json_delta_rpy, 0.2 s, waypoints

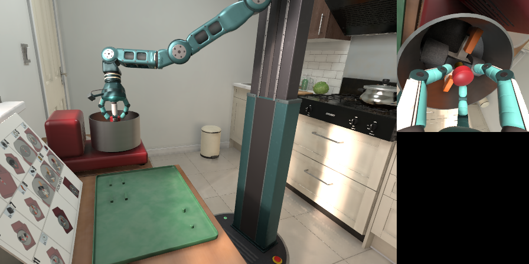R 533 -293 185, -8 -27 -96, -29 -91 29, 49, tips 0 -33 153, 29 17 153, -28 16 152. Base. Camera 824 664 445, -58 -75 -31, -80 60 4

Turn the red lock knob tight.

{"arm": {"position": {"x": -0.3, "y": 0.2, "z": -0.1}, "rotation": {"roll": 0.2, "pitch": 0.5, "yaw": 27.0}, "index": {"index_x": 0.0, "index_y": 0.3, "index_z": -0.1}, "middle": {"middle_x": 0.7, "middle_y": -0.4, "middle_z": 0.0}}}
